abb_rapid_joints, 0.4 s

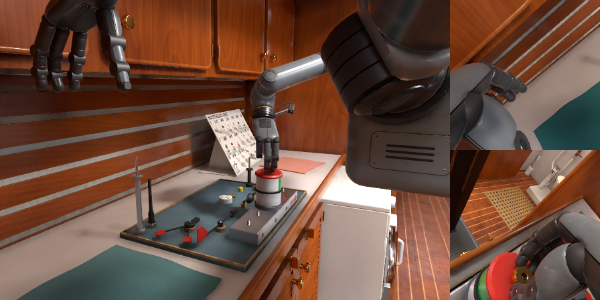R joints 86 94 -92 129 134 -62 -81, 383 -205 168, 1 -1 -100, -46 89 -2, 19, tips 17 28 123, 25 64 124, 6 65 124, -14 43 56. L joints 60 139 -39 141 114 -53 35, 428 334 397, 0 0 -100, -100 0 0, 96, tips 17 13 122, 29 -106 123, 6 -107 125, -18 -107 121. Torso joints 764. Base. Camera 48 630 390, 49 -85 -20, -87 -50 -1
T_ROB_R: MoveAbsJ [85.8,93.8,-91.8,129.4,133.9,-62.2,-81.4], vmax, fine, tool0;
T_ROB_R: g_MoveTo 19.5;
T_ROB_R: Set_thumb [16.8,28.1,123.3];
T_ROB_R: Set_index [25.0,63.6,124.3];
T_ROB_R: Set_middle [5.6,64.5,124.3];
T_ROB_R: Set_ring [-13.6,42.7,56.1];
T_ROB_L: MoveAbsJ [60.4,138.7,-38.7,141.2,114.3,-53.0,34.8], vmax, fine, tool0;
T_ROB_L: g_MoveTo 96.0;
T_ROB_L: Set_thumb [16.9,12.6,122.0];
T_ROB_L: Set_index [29.1,-106.0,123.5];
T_ROB_L: Set_middle [5.6,-106.9,124.6];
T_ROB_L: Set_ring [-18.0,-107.0,121.0];
Set_torso [764.0];
Set_base [0.0,0.0,0.0];

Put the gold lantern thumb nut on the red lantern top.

T_ROB_R: MoveAbsJ [84.8,98.7,-92.1,133.2,132.3,-55.0,-72.8], vmax, fine, tool0;
T_ROB_R: g_MoveTo 26.5;
T_ROB_R: Set_thumb [16.7,25.2,123.3];
T_ROB_R: Set_index [25.1,66.6,124.5];
T_ROB_R: Set_middle [5.6,68.8,124.6];
T_ROB_R: Set_ring [-13.4,42.6,56.3];
T_ROB_L: MoveAbsJ [60.4,138.8,-38.6,141.3,114.3,-53.0,34.8], vmax, fine, tool0;
Set_base [0.1,0.0,0.0];
